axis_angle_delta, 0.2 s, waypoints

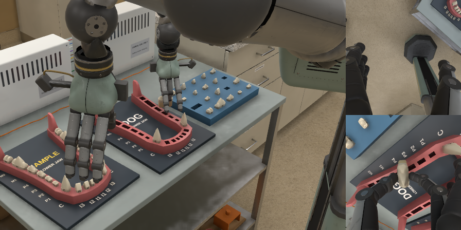R 430 -389 103, -1 -1 -100, -46 89 -1, 17, tips 0 -18 145, 23 89 139, 0 17 146, -23 89 139. L 425 317 403, 0 0 -100, 0 -100 0, 126, tips 0 76 145, 23 -74 147, 0 -74 147, -23 -74 147. Base. Camera 203 929 882, 13 -83 -54, -98 -18 5

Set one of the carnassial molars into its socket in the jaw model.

right position: 2.8 2.2 0.0; rotation: -0.05 -0.02 -1.00 8.5; gripper: 0.1; thumb: 0.0 0.4 -0.1; index: 0.0 0.0 0.0; middle: 0.0 -0.6 -0.2; ring: 0.0 -0.1 0.1
left position: 0.0 0.0 0.0
base: 0.0 0.0 0.0
